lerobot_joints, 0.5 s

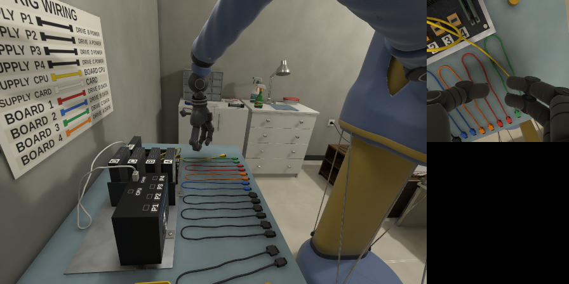R joints 126 61 82 105 61 15 -55, -108 -877 881, -4 9 -99, -90 42 8, 24, tips 0 -24 158, 15 22 160, -15 22 160. Torso joints 684. Base. Camera 622 -898 1231, -91 9 -41, 6 100 7
{"j1.pos": 125.6, "j2.pos": 61.4, "j3.pos": 82.4, "j4.pos": 105.1, "j5.pos": 60.9, "j6.pos": 14.8, "j7.pos": -54.9, "grip.pos": 15, "thumb_x.pos": 0.0, "thumb_y.pos": -24.2, "thumb_z.pos": 157.9, "index_x.pos": 15.2, "index_y.pos": 21.8, "index_z.pos": 159.7, "middle_x.pos": -15.2, "middle_y.pos": 21.8, "middle_z.pos": 159.6, "t1.pos": 684.5, "forward.pos": 0.0, "left.pos": 0.0, "turn_left.pos": 0.0}

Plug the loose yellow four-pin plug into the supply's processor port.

{"j1.pos": 122.0, "j2.pos": 62.8, "j3.pos": 84.1, "j4.pos": 111.8, "j5.pos": 60.9, "j6.pos": 5.3, "j7.pos": -83.2, "grip.pos": 16, "thumb_x.pos": 0.0, "thumb_y.pos": -24.3, "thumb_z.pos": 158.9, "index_x.pos": 15.2, "index_y.pos": 23.3, "index_z.pos": 159.7, "middle_x.pos": -15.2, "middle_y.pos": 23.2, "middle_z.pos": 159.8, "t1.pos": 684.5, "forward.pos": 0.0, "left.pos": 0.0, "turn_left.pos": 0.0}
